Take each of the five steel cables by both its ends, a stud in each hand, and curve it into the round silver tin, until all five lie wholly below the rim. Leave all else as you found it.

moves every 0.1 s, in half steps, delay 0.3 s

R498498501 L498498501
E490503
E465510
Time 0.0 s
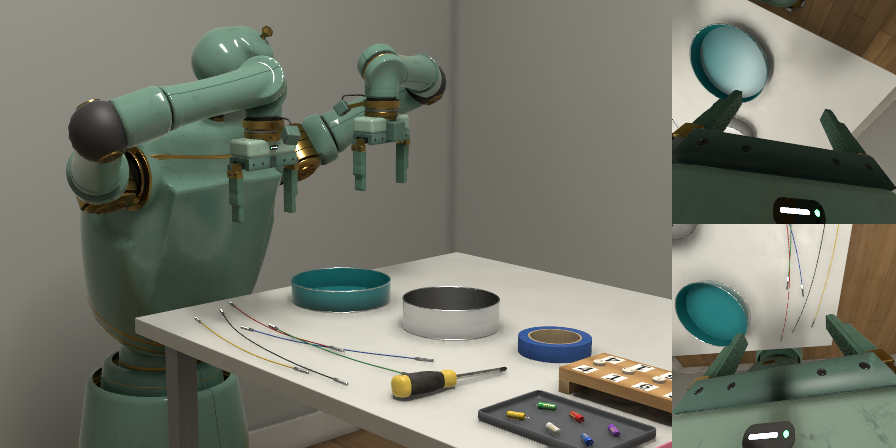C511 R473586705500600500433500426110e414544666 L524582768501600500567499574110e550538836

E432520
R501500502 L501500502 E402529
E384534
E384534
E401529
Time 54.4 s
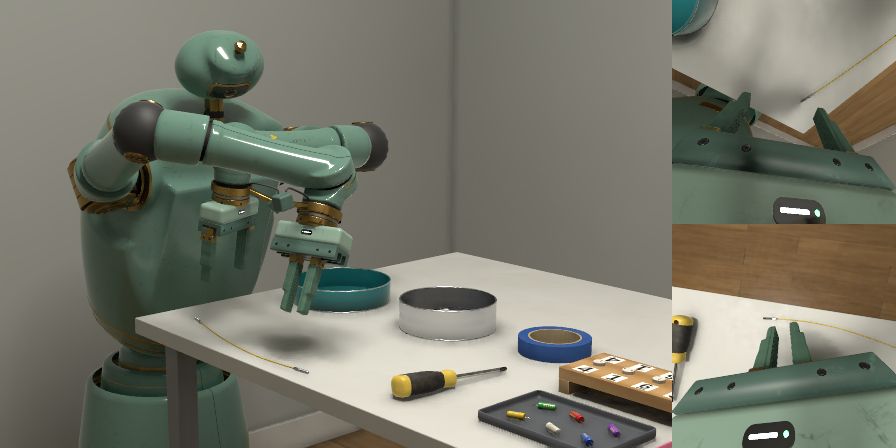C511 R486612647482588455405497532018e425545669 L451613715490599509443502418089e513563757

R513534482500408496500 L505532491495544497500
R514534485499412497500 L510534492495542497500
R511528490501432498500 L510528492497534498500
R507520492503454499500 L507518492497522498500
R502508497501478498500 L504508498498510499500
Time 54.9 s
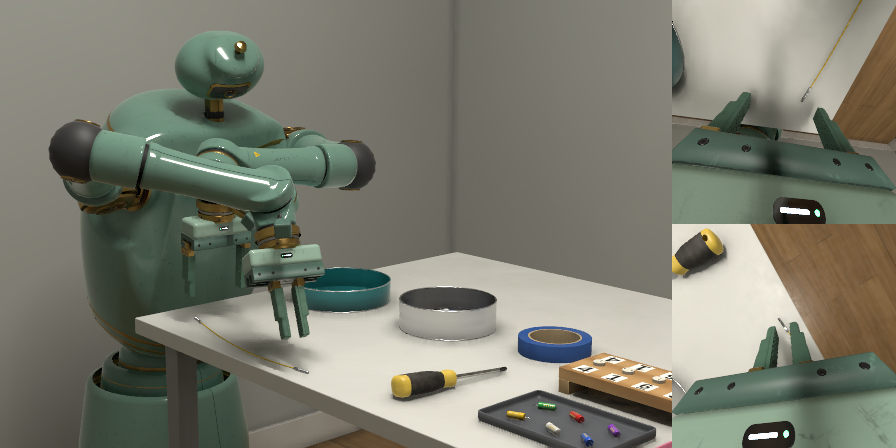C511 R488621640524588460415499448018e404554662 L451621713496600508414501449089e509572754

hold
R500500500500500500500
R500500500
hold
R499500502 L497500501
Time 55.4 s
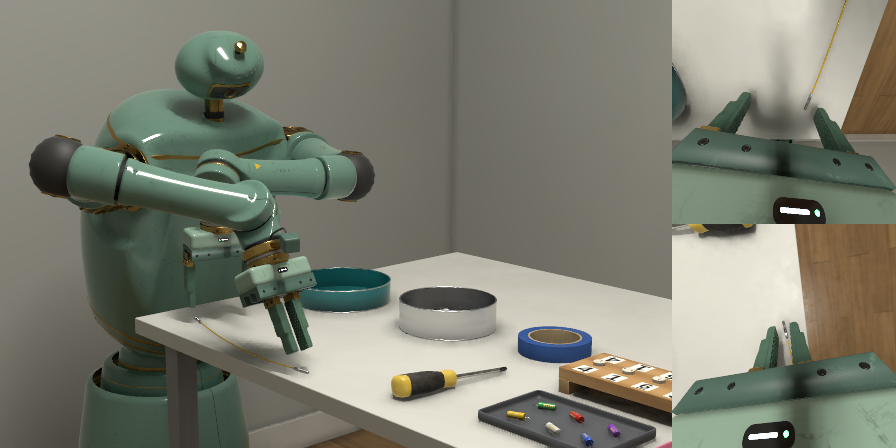C511 R489624639532589467428500431018e400557661 L452623712498600507409501459089e509575754

R499510502500498500500 L497510501
R501522503500496500500 L499522502
R502526501500496500500 L499524502497500501500
R500522500500496500500 L499520502
R499518502 L499516502
R499516502 L499514502
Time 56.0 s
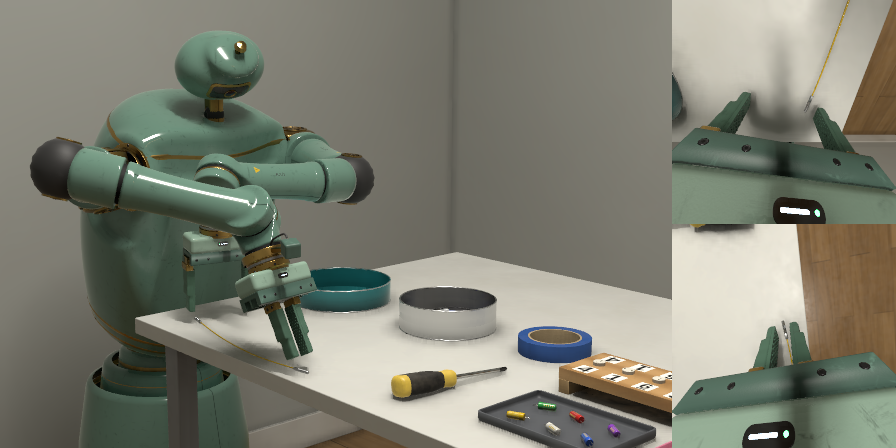C511 R489627639533589468429500429018e401559660 L451627712498600507409501458089e509578754

R499510502 L499510502
R499510502 L500506500
R499508502 L501504498
R499506502
hold
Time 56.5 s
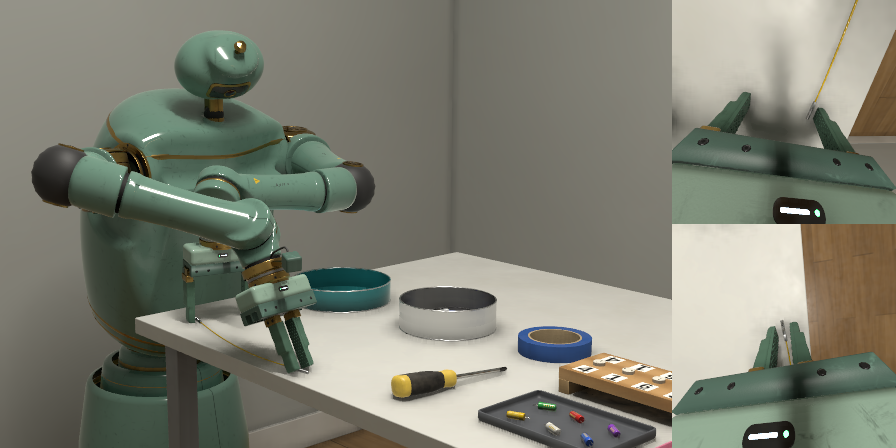C511 R489630639533588467430500428018e401560660 L451630712498600506409500458089e509581755

hold
L501504498500500500471
hold
R499504502 L500502500
hold
R499502502 L500502500500500500469
hold
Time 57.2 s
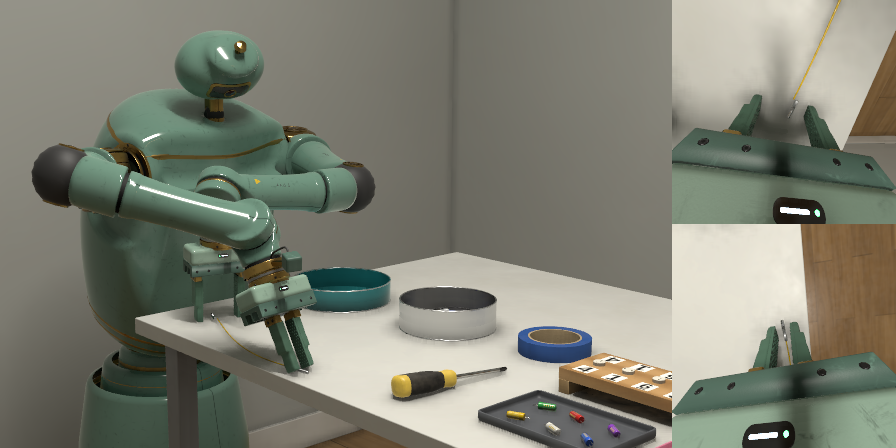C511 R489630639533589467430500428018e401560660 L451630712498600506409500458060e509581755

L498500499
hold
R499502502500500500482 L500500500500500500472
hold
hold
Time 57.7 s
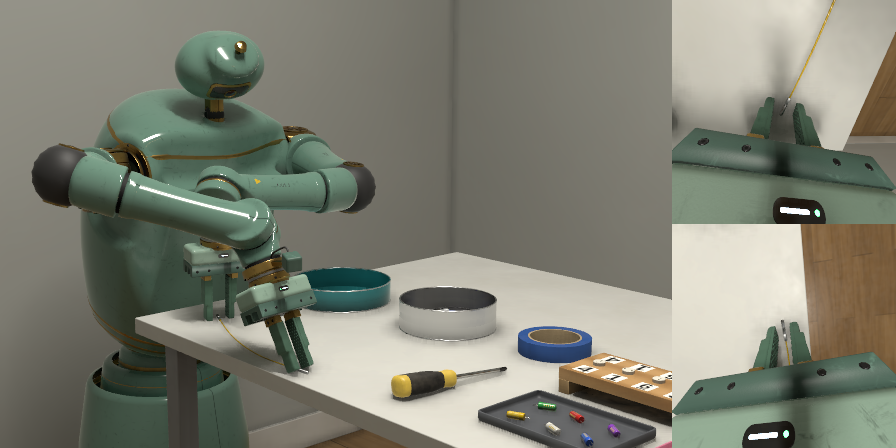C511 R489630639533589468430500428018e401560660 L451630712498600506409500458028e509580755

hold
L500502500
hold
hold
R500504500
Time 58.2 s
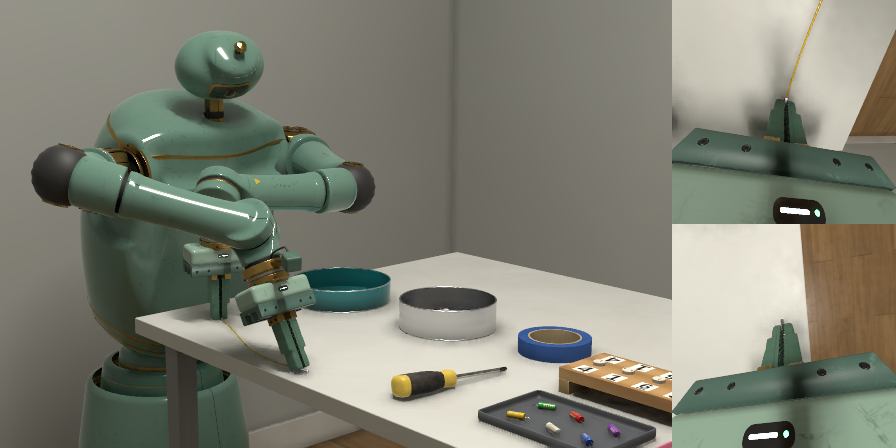C511 R489630640533589467430500428004e401560660 L451630712498600506409500458004e509580755

hold
R500502500
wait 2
R499484502 L500482500
R501462503500502500500 L502458501
R502432504500514500500 L510430506500494500500
R503416506502530501500 L525414512500488500500
R506430513501554503500 L549426524501482503500
R507454516500574504500 L564450533501474503500
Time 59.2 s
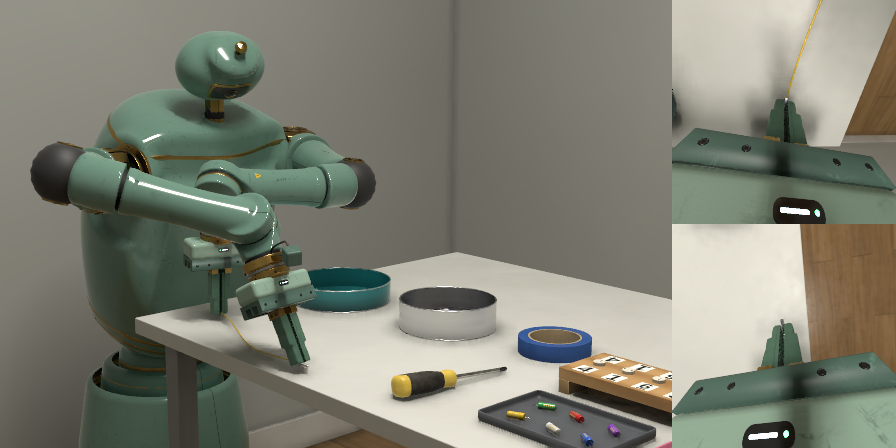C511 R489625640532589467429500430004e401557661 L452624712497600506409500458004e511574755

R509474519499586506500 L575472535501468503500
R507486523500588504500 L576486536500468500500
R507494527498586503500 L576494533500470500500
R506498534500586504500 L575498530502470501500
R508500542500588504500 L576500524502468501500
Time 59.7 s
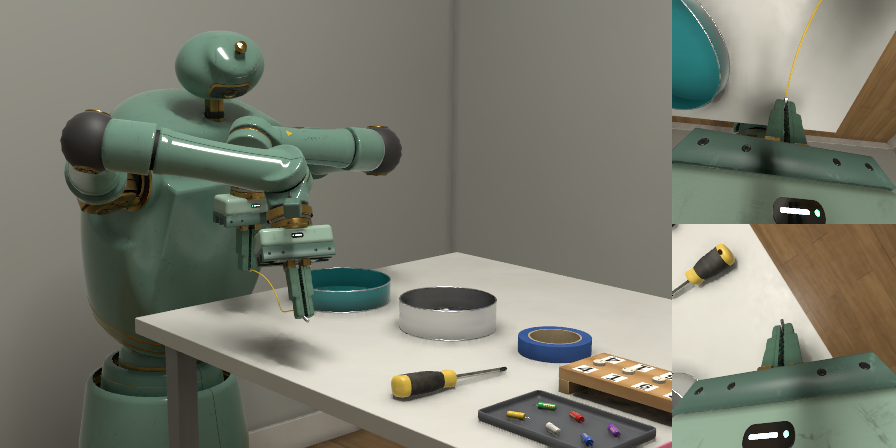C511 R491611644505589455401498484004e419546667 L467610719494600504421498438004e528563765

R508500549502586504500 L576500517499468502500
R511498553502584504500 L575500511499468502500
R513498556502584504500 L574500509500470500500
R517498561501584503500 L574500504500470500500
R521500563501582503500 L570498499499470502500
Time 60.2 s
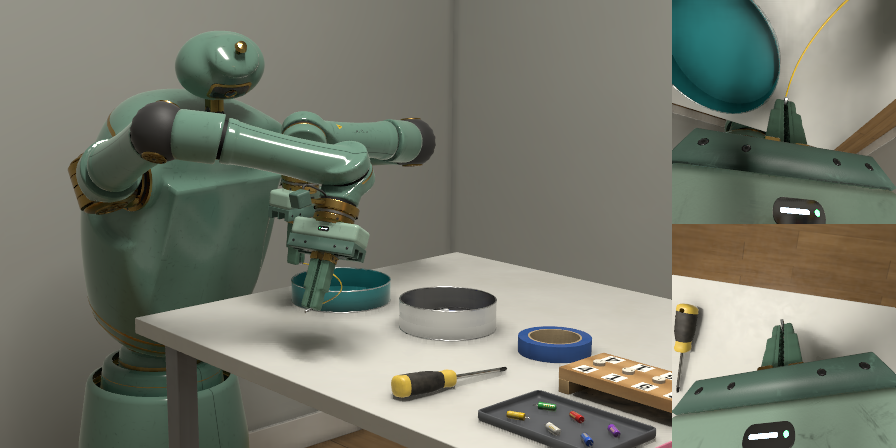C511 R493610654468589467422495562004e441547677 L488609725492600501443496418004e542563780

R528500567503584502500 L569498497499470502500
R532498568504582500500 L570500495500470500500e518510529
R537498568503580502500 L567500493500470500500
R543498569503580502500 L564498489497470501500
R548500568504580500500 L563498488497472501500
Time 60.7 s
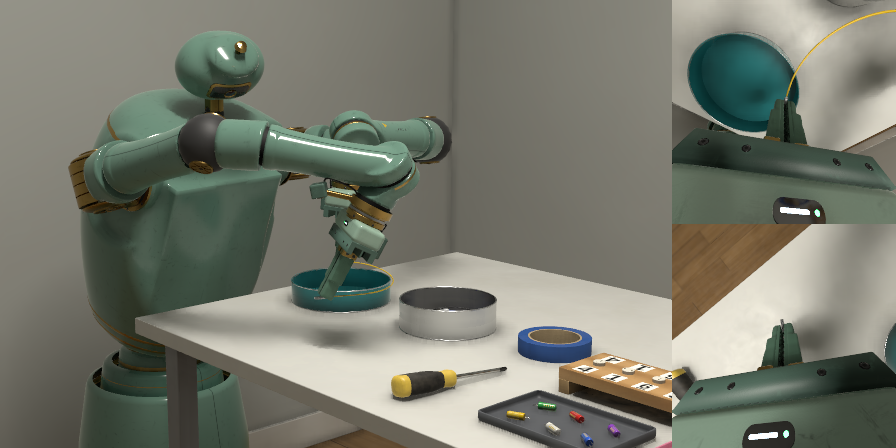C511 R500610672453588502492493599004e455554686 L509609725490600498469495405004e549564791

R550498564504580500500 L561498487499472502500
R555498560503582499500 L557498482499470502500
R557498557504582498500 L554498479497470501500
R559498546504582498500 L550500474497470501500
R563496539505584496500e474542466 L547500467496470502500
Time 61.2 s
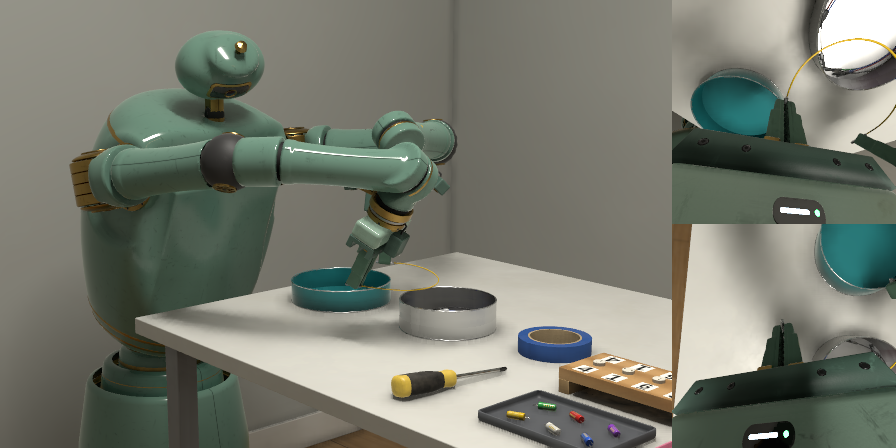C511 R512610691468587537564491576004e460562688 L527609722489599495497494400004e551565795

R564496529505584496500 L543498463496470502500
R562496518503582495500 L537498461496472502500
R549496511503564495500 L526498467497478501500
R532494505501542494500 L514498476497484501500
R515496502500522496500 L506498490
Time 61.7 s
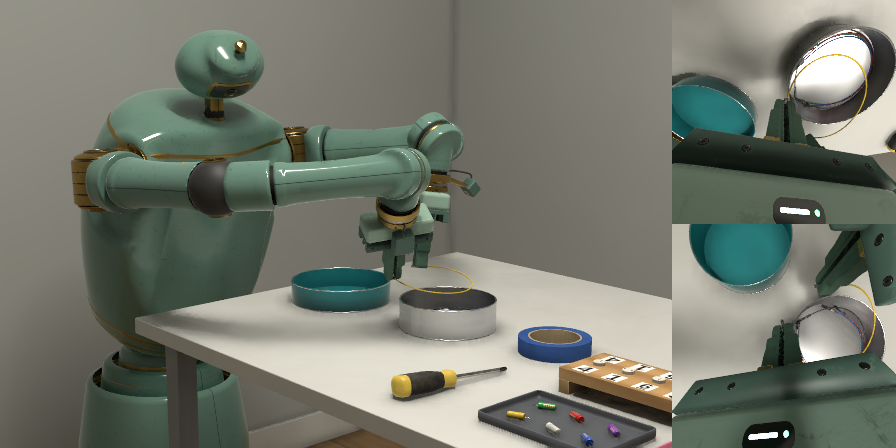C511 R529611702505586551599489508004e454572681 L540609713489599490525493404004e549565791

hold
R500498500
hold
hold
R501508498 L501508498
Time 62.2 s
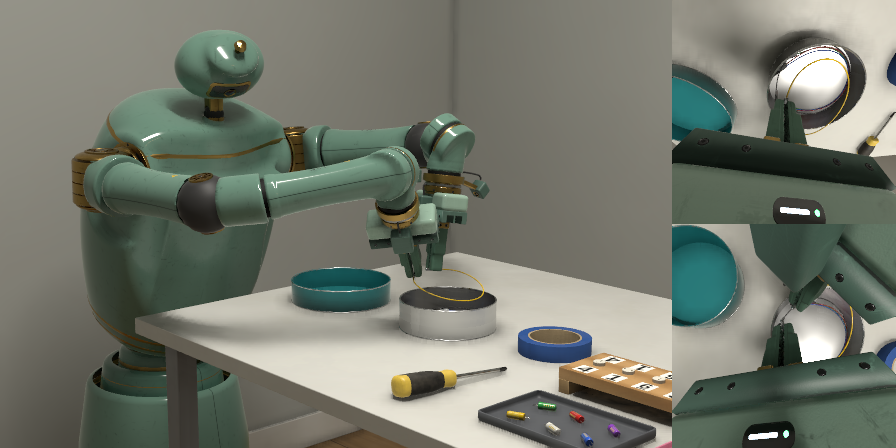C511 R535610703521585549597487480004e452574679 L543609709490599487535491407004e548565789

R503518495498502499500 L505518496
R507530492 L510530492501500498500
R509538489498500499500 L512538491
R505542491500492500500 L509544496500506500500
R501542494500486500500 L506542501500514500500
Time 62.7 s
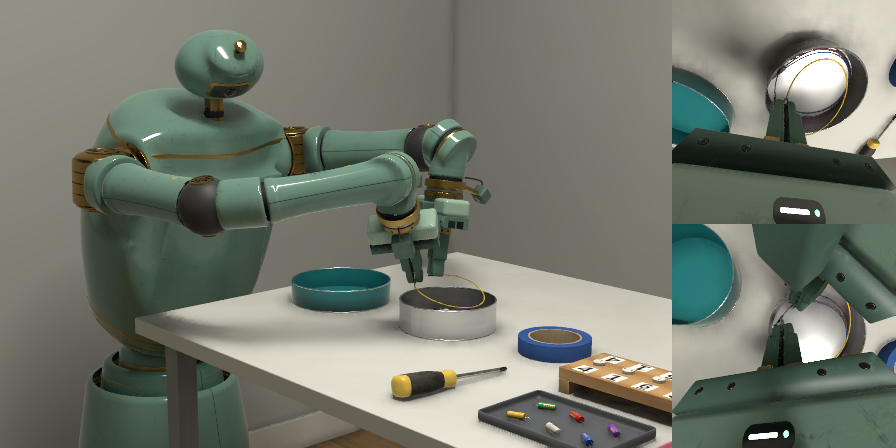C511 R536614702522585548597486480004e452576679 L545613708490599488534492406004e548568787

R500534493498480499500 L507536504500520500500
R498526492498476499500 L509526505498524499500
R497514494500480500500 L506514506498520499500
R498504496500488500510 L504504505500512500510
R497498498498494499508 L502498501500506500508
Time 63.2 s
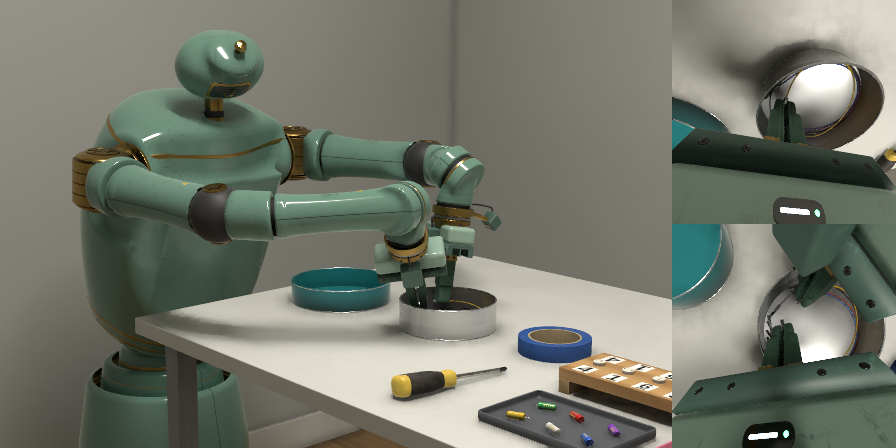C511 R537625699515585551599486495004e457579685 L547624708488599489521492402004e547575787

R498498499
hold
hold
hold
hold
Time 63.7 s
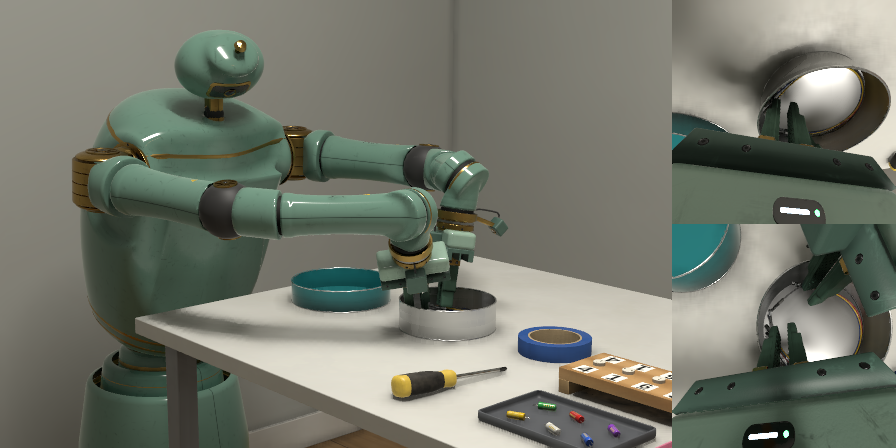C511 R536626698512585551599486501012e459578687 L548625708487599490515492401012e547576786

hold
hold
hold
hold
hold
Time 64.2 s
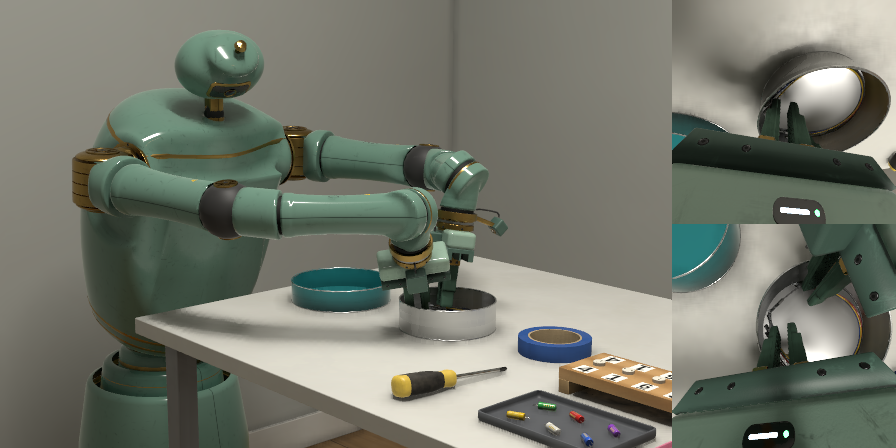C511 R536626698512585551599486501012e459578687 L548625708487599490515492401012e547576786

hold
hold
hold
hold
hold
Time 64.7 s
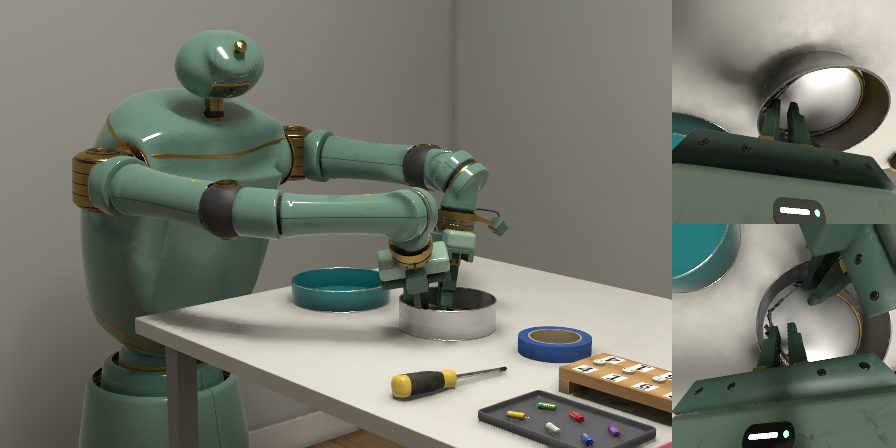C511 R536626698512585551599486501012e459578687 L548625708487599490515492401012e547576786

R503480502 L498482496
R506456501 L499460495
R500426500499498502500 L500430500501502498500
R488408500499492502514 L501412510501508498514
R461416500494478503500 L505420538501524498500
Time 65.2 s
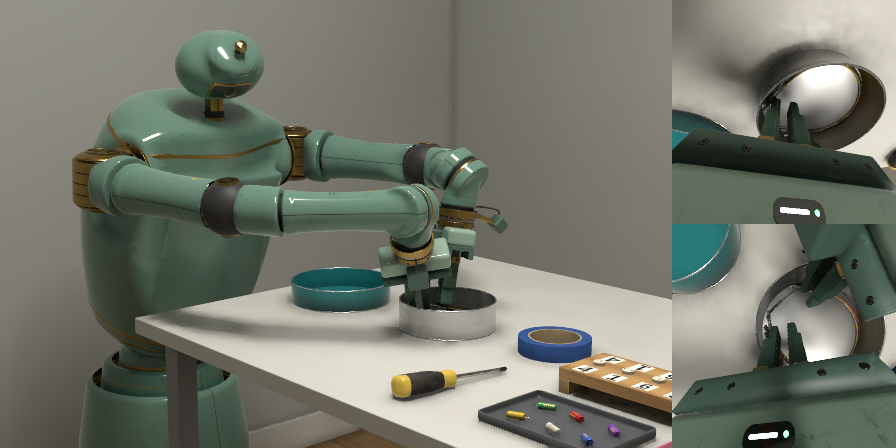C511 R537621698512585551599486501012e460575688 L548621707487599490515492401012e547574785

R432438497488462505534 L512440567504540498534
R419460496485452505500 L518462580505550496500
R414476496484450504500 L518476580505552496500
R430488496486458504500 L513488565504542498500
R454496496492470502500 L509496545503528499500
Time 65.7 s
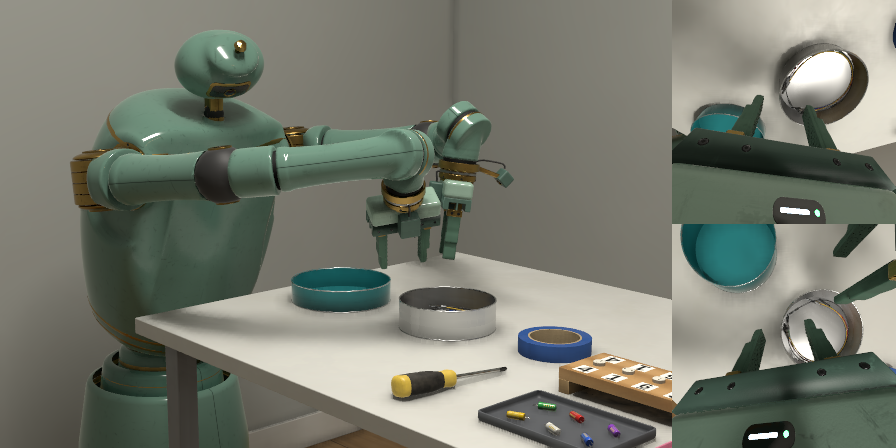C511 R525602697497589546596490527060e456562684 L551603720488599495488494401060e550565793

R478500498 L505500524503514499500
R491500499499496502500
hold
hold
hold
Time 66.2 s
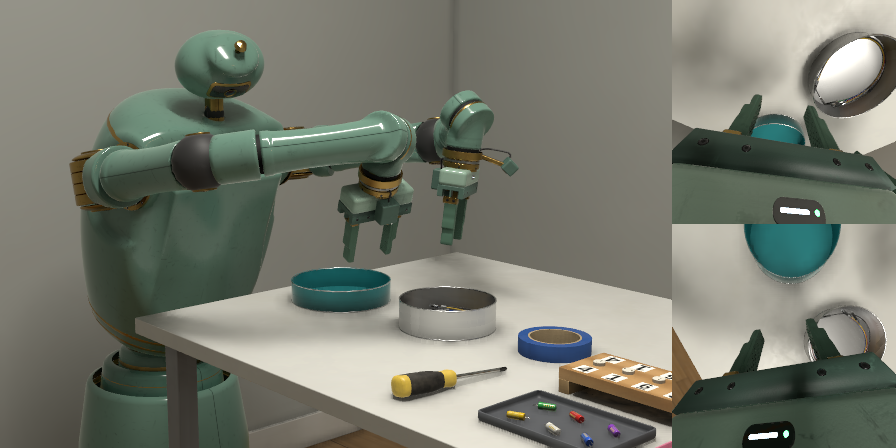C511 R515601696486592537587493548060e450558679 L553601730489599499466496406060e554565801

hold
hold
hold
hold
hold
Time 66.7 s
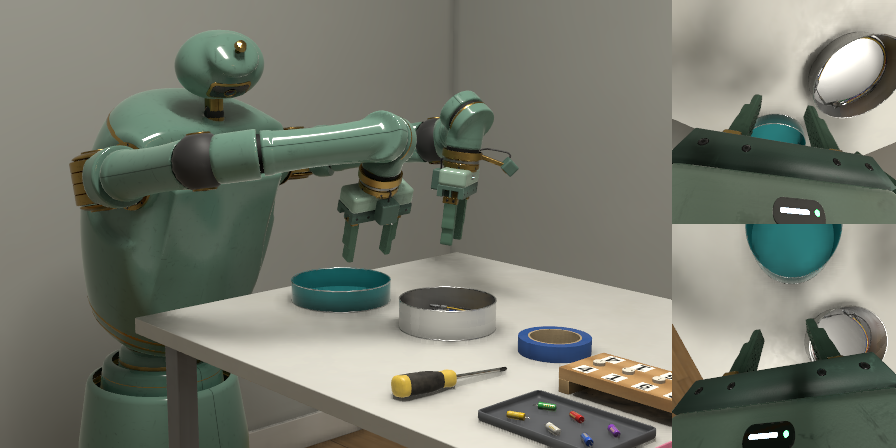C511 R515601696486592537587494548060e450558680 L553601730489599500466496406060e554565801

hold
hold
hold
hold
hold
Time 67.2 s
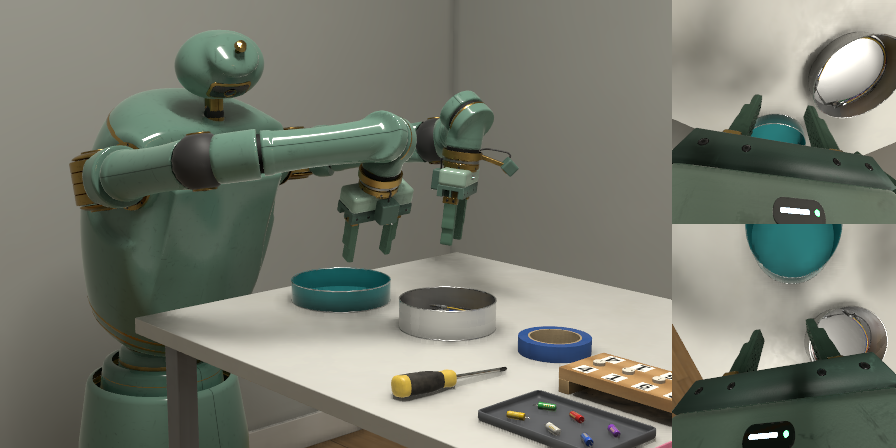C511 R515601696486592537587494548060e450558680 L553601730489599500466496406060e554565801

hold
hold
hold
hold
hold
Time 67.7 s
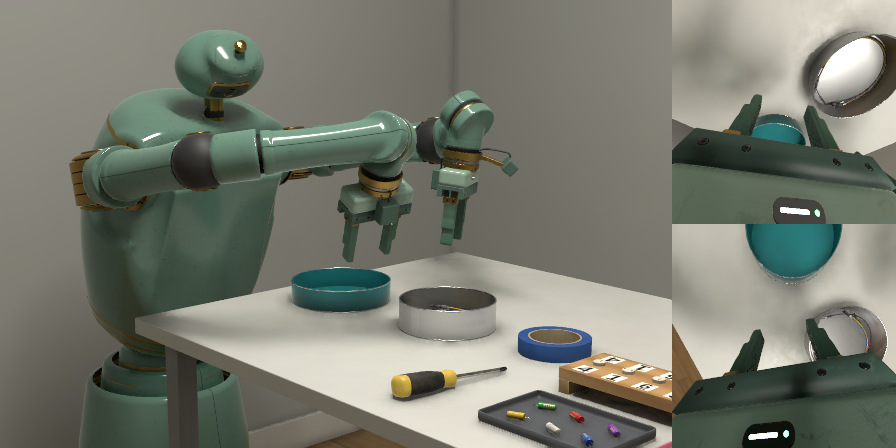C511 R515601696486592537587494548060e450558680 L553601730489599500466496406060e554565801

hold
hold
hold
hold
hold
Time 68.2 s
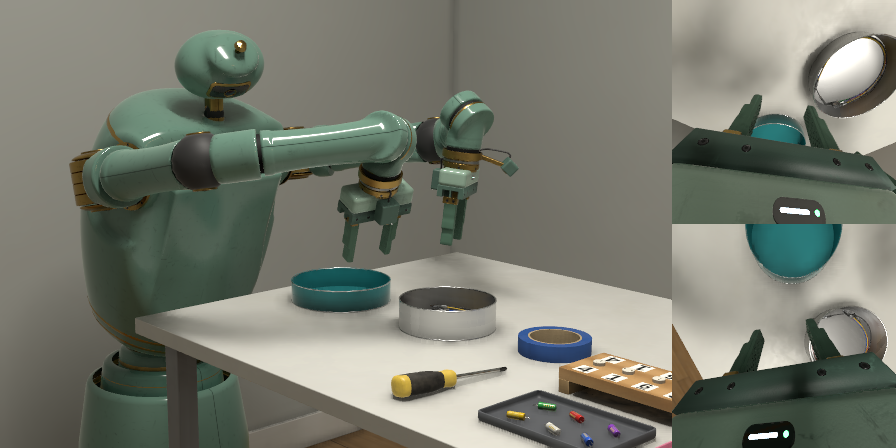C511 R515601696486592537587494548060e450558680 L553601730489599500466496406060e554565801

hold
hold
hold
hold
hold
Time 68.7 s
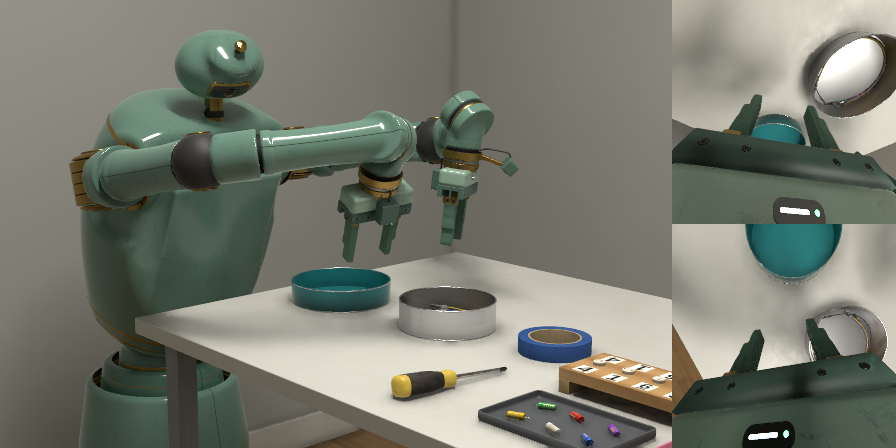C511 R515601696486592537587494548060e450558680 L553601730489599500466496406060e554565801

hold
hold
hold
hold
hold
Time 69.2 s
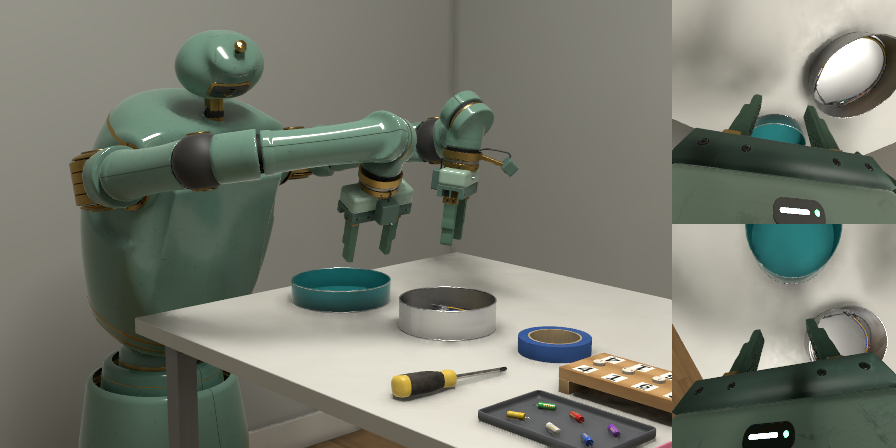C511 R515601696486592537587494548060e450558680 L553601730489599500466496406060e554565801

done
